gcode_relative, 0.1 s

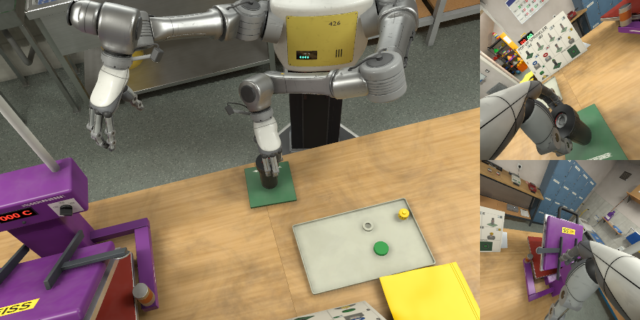R 629 -480 505, 0 0 -100, 87 -50 0, 104, tips 9 -10 133, 25 112 135, 7 113 135, -11 113 131. L 507 -179 142, 0 0 -100, -95 -32 0, 63, tips 12 -10 134, 26 -90 135, 7 -90 135, -11 -43 71. Camera 1267 -87 1321, -54 -12 -83, -4 99 -12

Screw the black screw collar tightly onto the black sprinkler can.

T2 G91 G1 X-0.1 Y-0.1 Z-2.2 A0.0 B0.0 C-3.8 S47.9
T2 M100 (thumb) 0.1 -5.0 -0.5
T2 M100 (index) -0.4 1.4 0.0
T2 M100 (middle) 0.0 0.9 -0.4
T2 M100 (ring) 0.0 0.0 -1.3
